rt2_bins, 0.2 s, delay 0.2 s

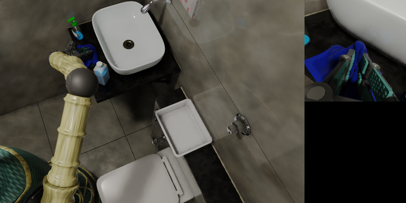R 807 238 834, 80 -19 -58, -22 -98 1, 14. Camera 254 -485 2108, 36 17 -92, 54 -84 6

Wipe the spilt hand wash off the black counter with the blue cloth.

0 130 131 128 129 127 131 237
